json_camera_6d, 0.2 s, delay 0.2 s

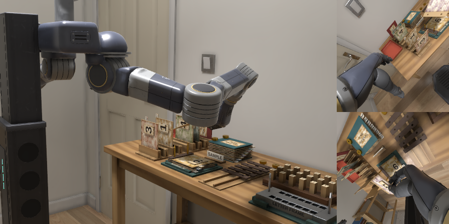R 131 22 1321, -72 14 68, 29 95 10, 0, tips 16 41 123, 23 54 125, 6 52 125, -9 35 64, -21 41 53. L -269 -103 1592, -12 99 10, -92 -7 -39, 96, tips 15 12 123, 21 -106 124, 4 -106 125, -13 -107 122, -28 -104 102. Base. Camera 443, 2 -98 -18
{"right": {"position": [0.131, 0.022, 1.321], "rotation": [0.634, -0.264, 0.727, 0.285, 0.953, 0.098], "gripper": 0.000, "thumb": [0.016, 0.041, 0.123], "index": [0.023, 0.054, 0.125], "middle": [0.006, 0.052, 0.125], "ring": [-0.009, 0.035, 0.064], "little": [-0.021, 0.041, 0.053]}, "left": {"position": [-0.269, -0.103, 1.592], "rotation": [0.374, 0.139, -0.917, -0.920, -0.067, -0.385], "gripper": 0.096, "thumb": [0.015, 0.012, 0.123], "index": [0.021, -0.106, 0.124], "middle": [0.004, -0.106, 0.125], "ring": [-0.013, -0.107, 0.122], "little": [-0.028, -0.104, 0.102]}, "base": [0.000, 0.000, 0.000]}

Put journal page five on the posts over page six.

{"right": {"position": [0.129, 0.069, 1.329], "rotation": [0.768, -0.099, 0.633, 0.055, 0.995, 0.088], "gripper": 0.000, "thumb": [0.018, 0.063, 0.114], "index": [0.021, 0.041, 0.118], "middle": [0.005, 0.037, 0.115], "ring": [-0.010, 0.036, 0.064], "little": [-0.021, 0.041, 0.052]}, "left": {"position": [-0.269, -0.103, 1.592], "rotation": [0.374, 0.138, -0.917, -0.920, -0.068, -0.385], "gripper": 0.096, "thumb": [0.015, 0.012, 0.123], "index": [0.021, -0.106, 0.124], "middle": [0.004, -0.106, 0.125], "ring": [-0.013, -0.107, 0.122], "little": [-0.028, -0.104, 0.102]}, "base": [0.000, 0.000, 0.000]}
